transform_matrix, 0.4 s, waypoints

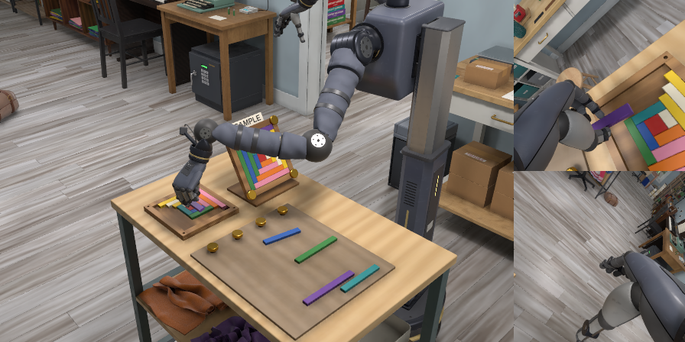R 438 54 391, 0 0 -100, 100 0 0, 96, tips 15 -12 123, 21 106 124, 4 106 125, -13 107 122, -28 104 102. L 278 733 90, -3 -20 -98, -14 -97 20, 6, tips 15 -32 125, 15 -62 126, 6 -43 73, -9 -40 64, -22 -39 58. Base. Camera -774 1639 992, 57 -65 -51, -76 -65 -2
right matrix: 0.000 1.000 0.000 0.438 1.000 0.000 0.000 0.054 0.000 0.000 -1.000 0.391; gripper: 0.096; thumb: 0.015 -0.012 0.123; index: 0.021 0.106 0.124; middle: 0.004 0.106 0.125; ring: -0.013 0.107 0.122; little: -0.028 0.104 0.102
left matrix: 0.990 -0.137 -0.029 0.278 -0.140 -0.969 -0.201 0.733 -0.001 0.203 -0.979 0.090; gripper: 0.006; thumb: 0.015 -0.032 0.125; index: 0.015 -0.062 0.126; middle: 0.006 -0.043 0.073; ring: -0.009 -0.040 0.064; little: -0.022 -0.039 0.058
base: 0.000 0.000 0.000

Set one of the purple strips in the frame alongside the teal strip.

right matrix: 0.000 1.000 0.000 0.437 1.000 0.000 0.000 0.054 0.000 0.000 -1.000 0.391
left matrix: 0.989 -0.148 -0.029 0.339 -0.151 -0.970 -0.190 0.738 0.000 0.192 -0.981 0.048; gripper: 0.003; thumb: 0.015 -0.034 0.124; index: 0.015 -0.060 0.125; little: -0.021 -0.039 0.058
base: 0.000 0.000 -0.001
